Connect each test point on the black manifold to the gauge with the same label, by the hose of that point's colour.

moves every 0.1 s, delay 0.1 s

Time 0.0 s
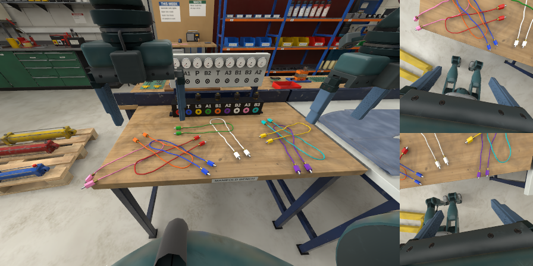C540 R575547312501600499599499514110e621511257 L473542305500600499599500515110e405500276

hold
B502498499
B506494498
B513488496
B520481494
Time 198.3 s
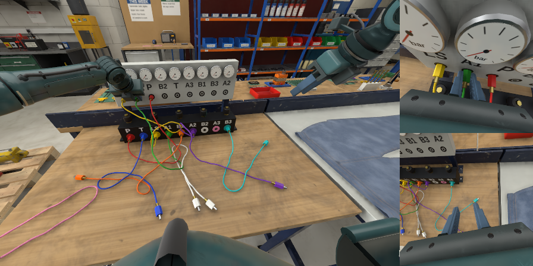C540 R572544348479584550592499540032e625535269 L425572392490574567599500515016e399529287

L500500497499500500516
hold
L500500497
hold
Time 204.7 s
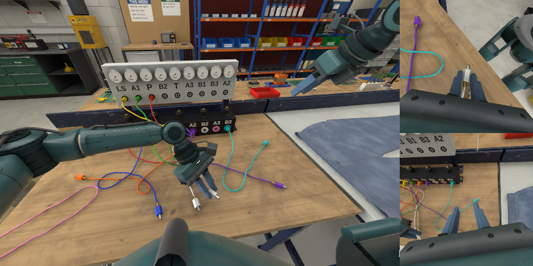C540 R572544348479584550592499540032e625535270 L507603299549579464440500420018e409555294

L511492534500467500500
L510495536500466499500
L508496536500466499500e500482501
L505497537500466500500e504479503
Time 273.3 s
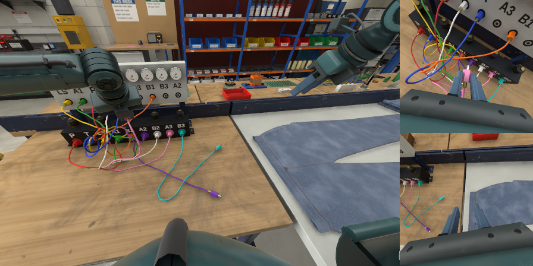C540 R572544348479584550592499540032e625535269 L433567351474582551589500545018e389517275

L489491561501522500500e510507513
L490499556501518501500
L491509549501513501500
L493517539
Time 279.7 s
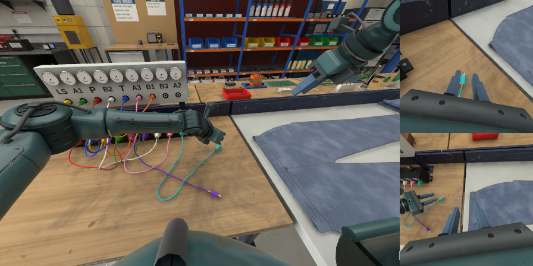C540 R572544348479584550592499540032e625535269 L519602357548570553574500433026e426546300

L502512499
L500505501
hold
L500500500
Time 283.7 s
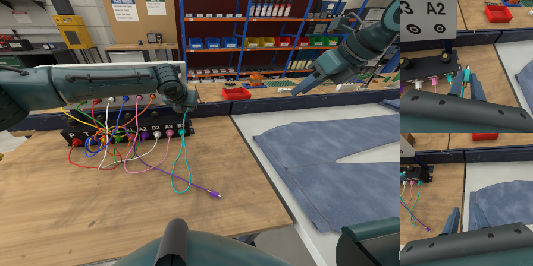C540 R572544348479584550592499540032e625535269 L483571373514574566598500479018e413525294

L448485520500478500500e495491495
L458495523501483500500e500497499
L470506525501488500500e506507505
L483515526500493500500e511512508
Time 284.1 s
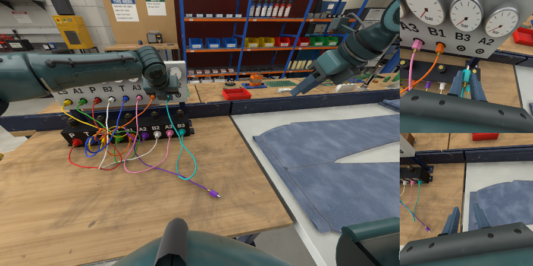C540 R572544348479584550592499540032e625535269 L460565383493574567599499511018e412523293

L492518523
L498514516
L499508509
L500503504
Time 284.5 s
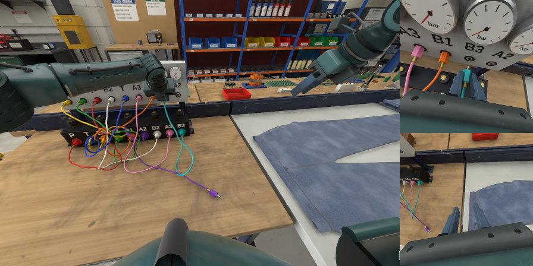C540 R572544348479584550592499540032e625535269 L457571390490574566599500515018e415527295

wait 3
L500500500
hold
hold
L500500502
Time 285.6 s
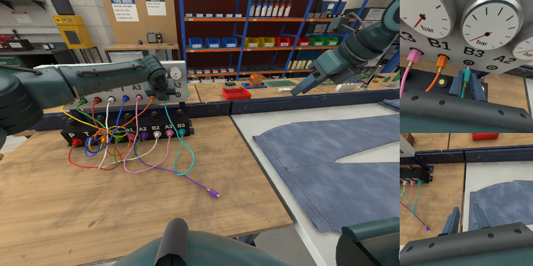C540 R572544348479584550592499540032e625535269 L457572394490573567599500515018e417528296

L498500510500499500500
L498501510
L498501512501500500500
L498501513502500500500
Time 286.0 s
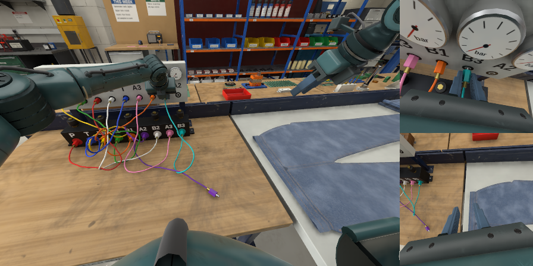C540 R572544348479584550592499540032e625535270 L456572397489574566599500516018e421529298

L497502515503500500500
L497502516
L497503515504501501500
hold
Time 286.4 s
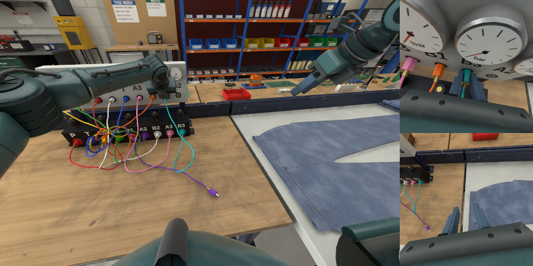C539 R572544348479584550592499540032e625535271 L456572399489574566599500516018e423531300

L497503515
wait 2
L498502511503500500500
L498501506502500500500
L499501501
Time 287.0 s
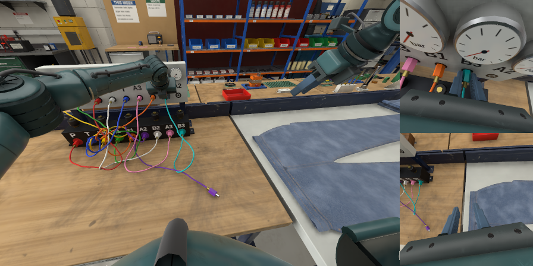C539 R572544348479584550592499540032e625535270 L456572399489574567599501516018e423531299

L500500497501500499500
hold
L501500497
L501500497499500500500
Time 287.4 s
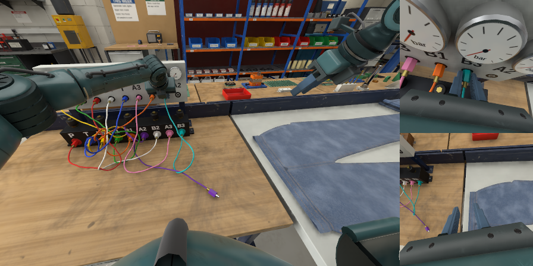C540 R572544348479584550592499540032e625535269 L456572398489573568599500516018e421530297

hold
hold
L500500496499500500514
hold
L500499497
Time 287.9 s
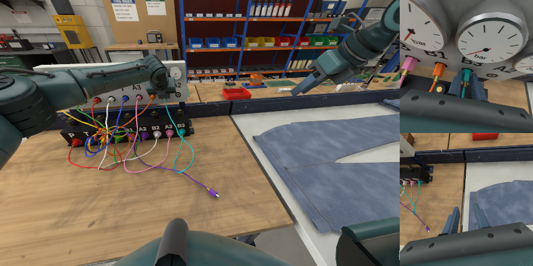C540 R572544348479584550592499540032e625535270 L456572397489573567599500516030e420530298

hold
hold
hold
L501495496500500500494e498493498
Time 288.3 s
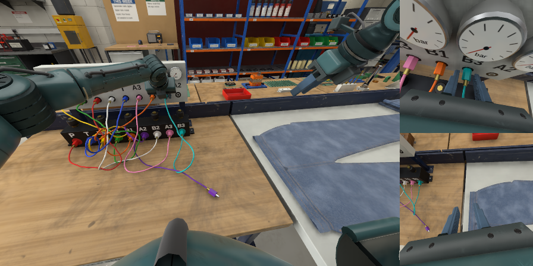C540 R572544348479584550592499540032e625535269 L456572397489573567599500516032e421530298

L502490492500501500500
L505484485500503500500
L510483480500507500500
L520487475500515500500
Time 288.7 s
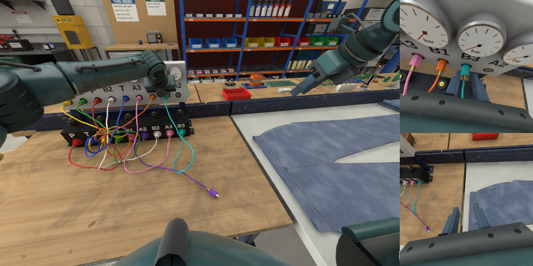C540 R572545348479584550592499540032e625535269 L458567393491573567599500513026e418527296

L530496472500523500500
L537504470500529500500e480502492
L540509467499533500500e481507493
L540514464499534500500e483511495
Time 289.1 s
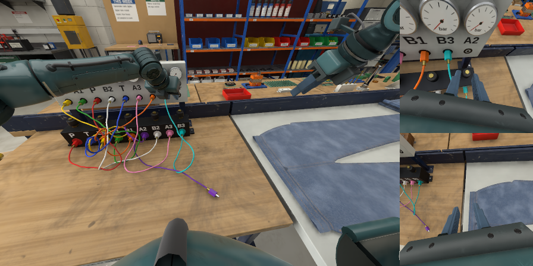C540 R572544348479584550592499540032e625535269 L473566379519574565596500472026e408526292

L539518461500534500500e485514496
L538521458500534500500
L536522455500534500500
L534522453500534500500
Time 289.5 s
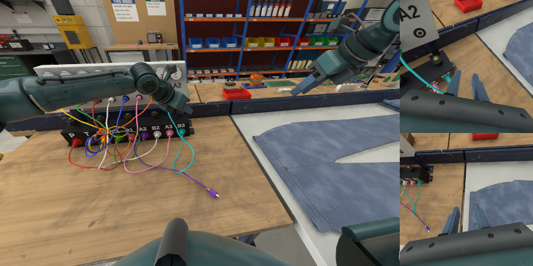C540 R572544348479584550592499540032e625535269 L487573365544574551576500435026e403531291

L531523452500534501500
L528523450500535501500
L526523448500535500500e500523501
L523523447500534500500
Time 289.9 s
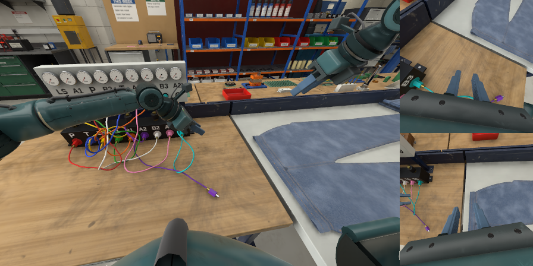C540 R572544348479584550592499540032e625535269 L501584341564574520530500405026e401543291

L520523447500534501500
L517522446500535501500
L513523447500535500500e511521504
L510524450500533500500
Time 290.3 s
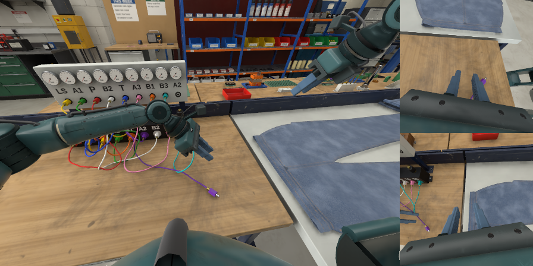C540 R572544348479584550592499540032e625535270 L507592322566574491487500401026e403550292

L507525455501529500500
L505527466500522500500
L502526479500515501500
L501521490
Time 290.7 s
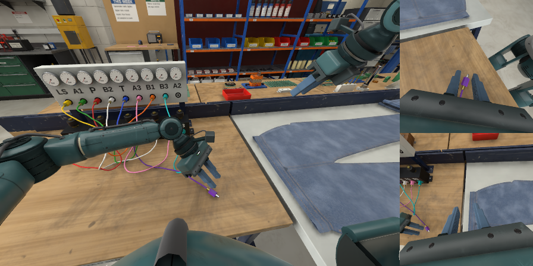C540 R572545348479584550592499540032e625535269 L510604304558574466449500414026e409561294

L500514497500502500500
hold
hold
hold
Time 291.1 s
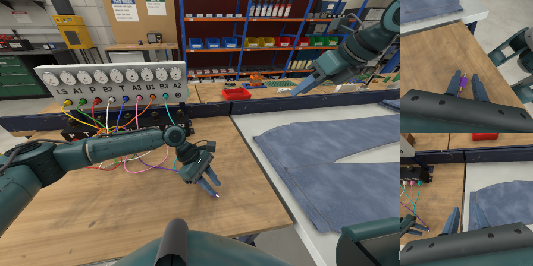C540 R572545348479584550592499540032e625535269 L510608303557574465448500415026e410563293

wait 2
L498505502500505500500
L496511504501509500500
L496518504501509500500e509504503
L497521503500506501500e507506501
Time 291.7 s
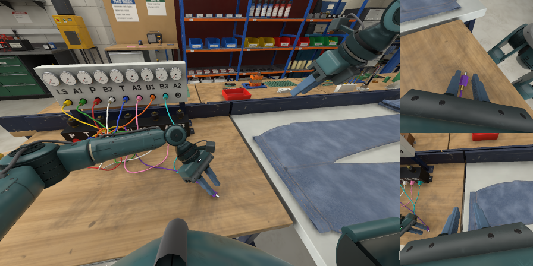C540 R572545348479584550592499540032e625535269 L509611304554574461441501419026e412564294

L498518502500503501500
L500512500
L500506500
hold
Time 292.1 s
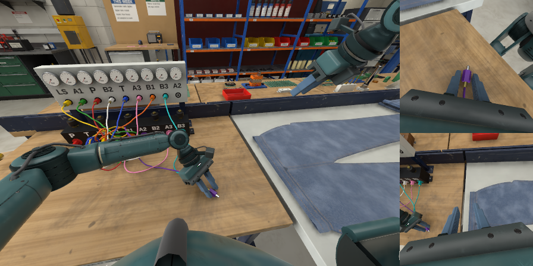C540 R572545348479584550592499540032e625535269 L509617305552575458438500422026e414567294

hold
L500501501500500500474
hold
hold
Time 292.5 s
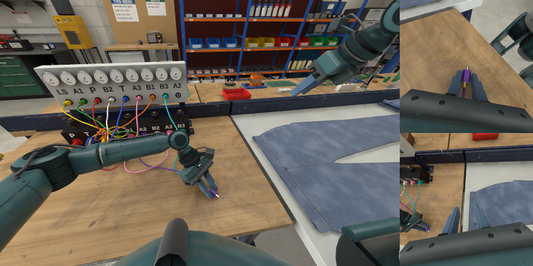C540 R572545348479584550592499540032e625535269 L509617305552574458437500422020e414567294

hold
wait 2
L500496500
L500490501
L502482504501497500500
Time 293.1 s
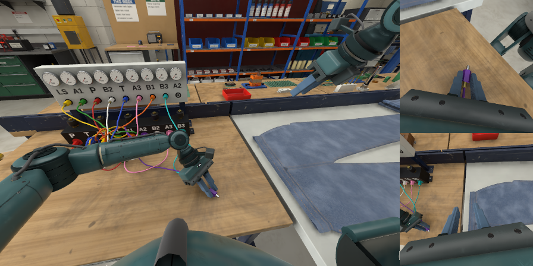C540 R572545348479584550592499540032e625535269 L509616305552575458438500422018e413566294

L504477509500494500500
L507476519500487500500
L511477531500479500500e498484503
L513480540500473499500e500483504
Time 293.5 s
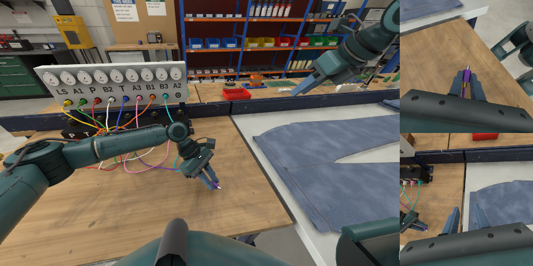C540 R572545348479584550592499540032e625535269 L510609309556575464445500416018e413563295

L514482545500470499500
L513483548500468499500
L512483548500467500500
L509483548500468500500e510477506
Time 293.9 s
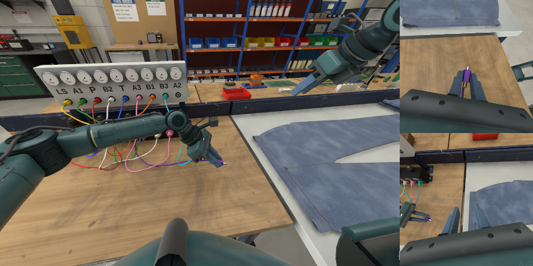C540 R572544348479584550592499540032e625535269 L516600330566575494490500400018e415554297

L505482547500468499500e509473505
L496479544500468499500
L487474541499467500500
L478469537499467500500
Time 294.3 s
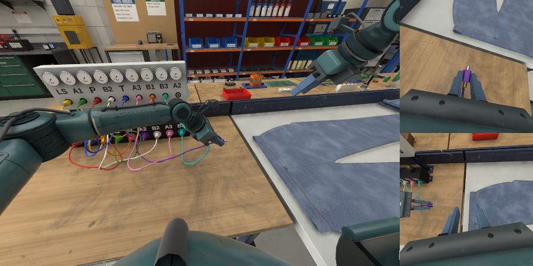C540 R572544348479584550592499540032e625535269 L517593347563575520530501405018e417546298

L471467534500468500500
L466468532500468500500e496467494
L464470532499467500500e498469493
L462473531499467500500e502475495
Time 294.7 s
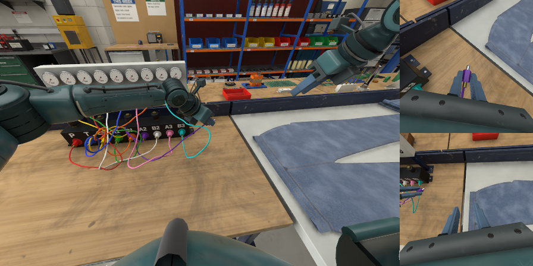C540 R572544348479584550592499540032e625535269 L506580361547575547570501428018e416532297

L462477529500467500500e505479496
L461480527500467500500e508481497
L461482526500468500500e511485499
L462484525500469500500e513489500
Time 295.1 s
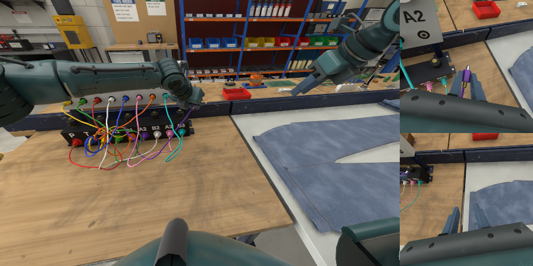C540 R572544348479584550592499540032e625535269 L490570374521575563595500468018e418522295

L464488525500471500500e516493502
L472497525500477500500e518502505
L479507527500484500500e519509507
L487516526500492500500e518514508
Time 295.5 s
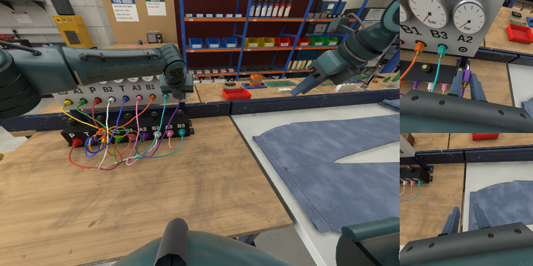C540 R572545348479584550592499540032e625535269 L476565384494575566600500508018e424520296

L494517524
L498514516
L499508510500500500500
L499503504
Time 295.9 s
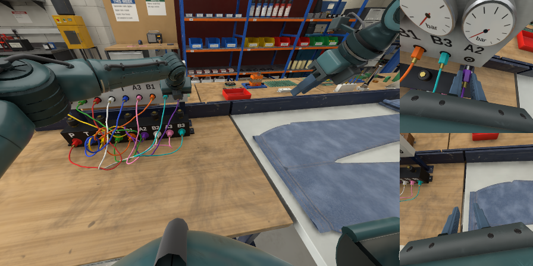C540 R572544348479584550592499540032e625535269 L472571393490575565599500515018e431526299

hold
hold
hold
hold
L500500502501499500500
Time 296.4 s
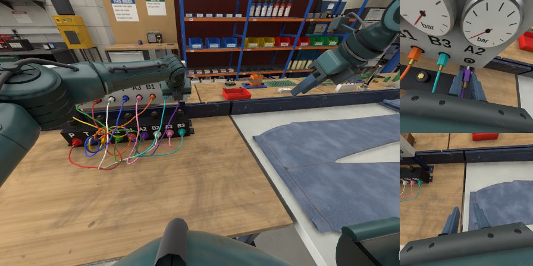C540 R572544348479584550592499540032e625535269 L472572394490575565599500515018e431527299

L500499505
L500499508
L499499510
L499500512501499499500
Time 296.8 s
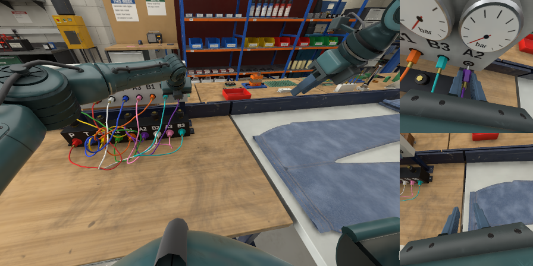C540 R572544348479584550592499540032e625535269 L471572397489575566599500516018e434528300

L499500512
L499501513502500500500
L498502514
L498502516503501501500
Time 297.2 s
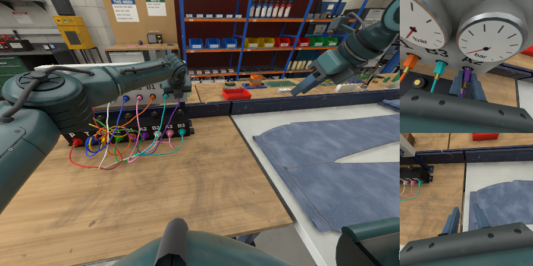C539 R572544348479584550592499540032e625535270 L471572400488575566598500518018e438530301

L498502517504501500500
hold
hold
hold
L499502509503500500500
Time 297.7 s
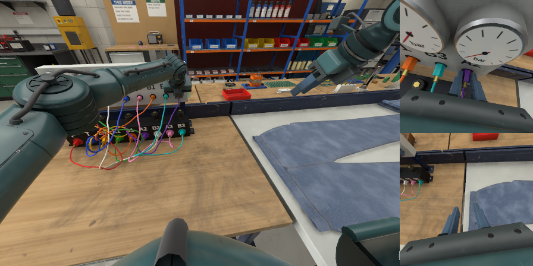C539 R572544348479584550592499540032e625535271 L471572402488575566599500517018e440531301

L500501505502501500500
L500500501501501500500
L501500497
L501500496
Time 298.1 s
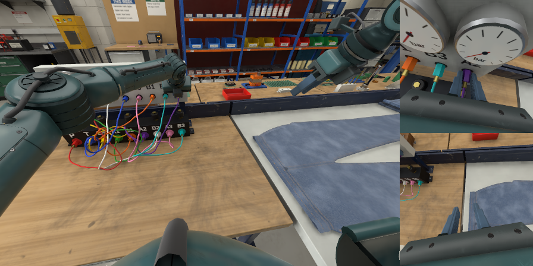C540 R572544348479584550592499540032e625535269 L471572400489574566599500517018e438530300

L501500497500500500500
hold
hold
L501500496499500500514
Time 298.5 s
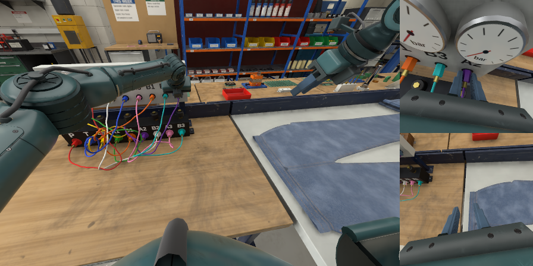C540 R572544348479584550592499540032e625535269 L471572400489574567599500517018e437530300

hold
hold
L500500500
hold
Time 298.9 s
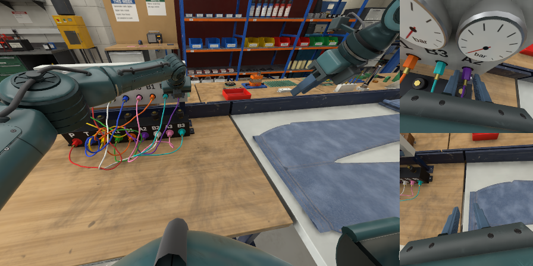C540 R572544348479584550592499540032e625535269 L471572399489574566599500517032e436530300

hold
L501495497
L501490492
L498483484e484480494
L493480477499501499500
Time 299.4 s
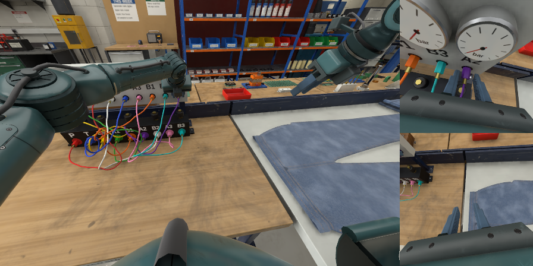C540 R572544348479584550592499540032e625535269 L471570398489574566599500517032e435528300

L481480470498502499500
L469483465498503500500
L460486462498504500500
L455489459497504500500e441488470
